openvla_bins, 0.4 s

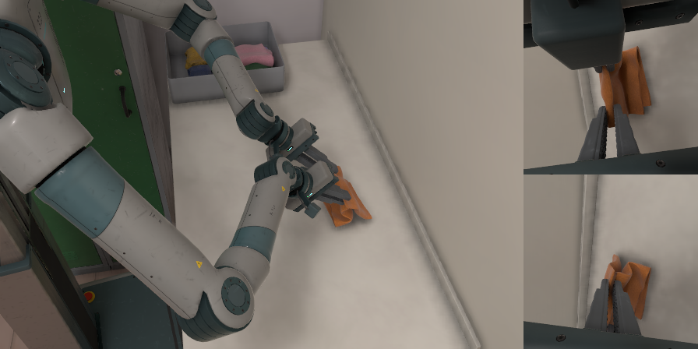R 198 56 1232, 66 20 72, -68 58 45, 8. L 173 -10 1277, 72 44 53, -68 58 45, 12. Base. Camera 1029, -1 -68 -73

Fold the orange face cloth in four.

145 124 139 116 141 119 9 145 127 144 116 140 118 13 128 128 128
